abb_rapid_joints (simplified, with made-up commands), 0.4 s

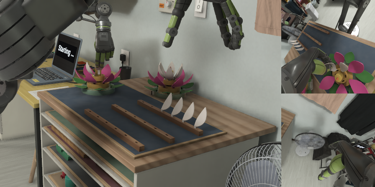R joints 79 79 -43 114 -98 93 -149, 421 -379 387, 0 -1 -100, 100 0 0, 96, tips 15 -12 123, 21 106 124, 4 106 125, -13 107 122, -28 104 102. L joints 52 96 -66 95 115 -77 -95, 297 513 141, -2 27 -96, -1 96 27, 0, tips 15 -40 124, 24 -53 125, 7 -52 126, -10 -43 56, -22 -42 51. Torso joints 455. Base. Camera 199 -1031 493, 17 94 -29, 99 -17 4
T_ROB_R: MoveAbsJ [79.0,78.8,-42.5,113.9,-98.0,93.4,-149.0], v10, fine, tool0;
T_ROB_R: g_MoveTo 96.0;
T_ROB_R: Set_thumb [15.0,-12.0,123.1];
T_ROB_R: Set_index [21.1,105.7,124.2];
T_ROB_R: Set_middle [4.0,106.3,125.3];
T_ROB_R: Set_ring [-12.5,106.7,121.6];
T_ROB_R: Set_little [-28.2,104.4,102.2];
T_ROB_L: MoveAbsJ [51.5,96.4,-66.2,95.1,114.7,-77.2,-95.0], v10, fine, tool0;
T_ROB_L: g_MoveTo 0.0;
T_ROB_L: Set_thumb [15.3,-40.1,124.4];
T_ROB_L: Set_index [23.9,-52.8,125.2];
T_ROB_L: Set_middle [6.7,-51.9,125.5];
T_ROB_L: Set_ring [-9.8,-42.7,55.9];
T_ROB_L: Set_little [-21.5,-42.1,50.9];
Set_torso [455.1];
Set_base [0.0,0.0,0.0];

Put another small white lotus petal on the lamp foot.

T_ROB_L: MoveAbsJ [51.2,94.8,-65.7,94.5,112.5,-79.1,-95.5], v20, fine, tool0;
T_ROB_L: Set_thumb [15.3,-47.4,122.1];
T_ROB_L: Set_index [23.1,-49.5,124.0];
T_ROB_L: Set_middle [6.2,-47.9,123.8];
T_ROB_L: Set_ring [-9.9,-42.6,56.1];
T_ROB_L: Set_little [-21.9,-42.1,51.6];
Set_base [0.0,-0.2,0.0];
